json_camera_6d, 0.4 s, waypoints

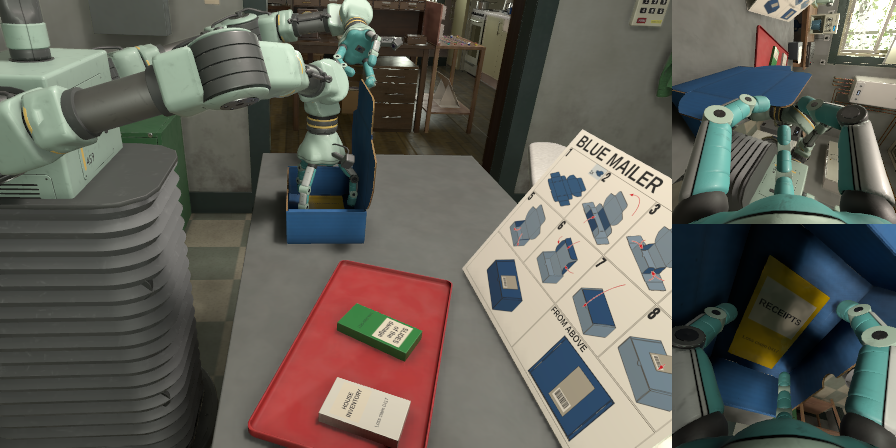R -33 -51 994, -4 88 47, -100 1 -10, 123, tips 0 -65 147, 61 35 147, -63 37 146. L 59 -328 1015, 6 77 -64, 55 -56 -62, 38, tips 0 27 147, 23 -14 146, -23 -13 147. Base. Camera 1308, 4 -88 -47
{"right": {"position": [-0.033, -0.051, 0.994], "rotation": [0.089, 0.471, -0.878, -0.995, 0.007, -0.097], "gripper": 0.123, "thumb": [0.000, -0.065, 0.147], "index": [0.061, 0.035, 0.147], "middle": [-0.063, 0.037, 0.146]}, "left": {"position": [0.059, -0.328, 1.015], "rotation": [0.833, 0.309, 0.458, 0.549, -0.559, -0.621], "gripper": 0.038, "thumb": [0.000, 0.027, 0.147], "index": [0.023, -0.014, 0.146], "middle": [-0.023, -0.013, 0.147]}, "base": [0.000, 0.000, 0.000]}

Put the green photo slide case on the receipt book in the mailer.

{"right": {"position": [-0.023, -0.072, 0.896], "rotation": [0.062, 0.469, -0.881, -0.997, -0.004, -0.072], "gripper": 0.110, "thumb": [0.000, -0.064, 0.146], "index": [0.052, 0.030, 0.147], "middle": [-0.054, 0.031, 0.147]}, "left": {"position": [0.059, -0.328, 1.015], "rotation": [0.834, 0.308, 0.458, 0.548, -0.560, -0.621], "gripper": 0.038, "thumb": [0.000, 0.027, 0.146], "index": [0.024, -0.014, 0.146], "middle": [-0.023, -0.014, 0.146]}, "base": [0.000, 0.000, 0.000]}
